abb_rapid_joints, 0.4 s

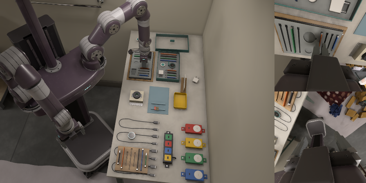R joints -10 -3 39 116 1 29 9, 320 -135 1053, 0 0 -100, 0 -100 0, 94. L joints 81 45 19 111 2 4 -40, 110 519 884, 1 0 -100, 68 -74 1, 10. Torso joints 803. Base. Camera 853 -194 2146, -41 36 -84, 66 75 0
T_ROB_R: MoveAbsJ [-9.8,-3.4,38.6,116.3,0.6,28.7,9.3], vmax, fine, tool0;
T_ROB_R: g_MoveTo 94.0;
T_ROB_L: MoveAbsJ [80.6,45.4,18.5,111.4,1.6,4.3,-39.5], vmax, fine, tool0;
T_ROB_L: g_MoveTo 9.7;
Set_torso [803.1];
Set_base [0.0,0.0,0.0];

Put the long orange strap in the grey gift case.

T_ROB_R: MoveAbsJ [-9.7,-3.3,38.6,116.3,0.7,28.7,9.1], vmax, fine, tool0;
T_ROB_L: MoveAbsJ [76.9,43.4,19.6,115.2,0.3,1.6,-39.0], vmax, fine, tool0;
T_ROB_L: g_MoveTo 9.9;
Set_base [-0.3,0.0,0.0];
